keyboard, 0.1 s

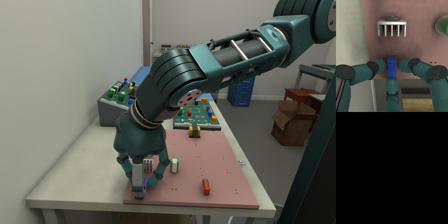R -44 295 302, 0 100 0, 85 0 -52, 21, tips 0 -19 153, 16 9 152, -16 9 152. Base. Camera 1100, 1 40 92, 100 -3 0

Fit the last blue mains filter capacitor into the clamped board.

> x9 thumb 0 3 0 index -2 -1 0 middle 2 -1 0
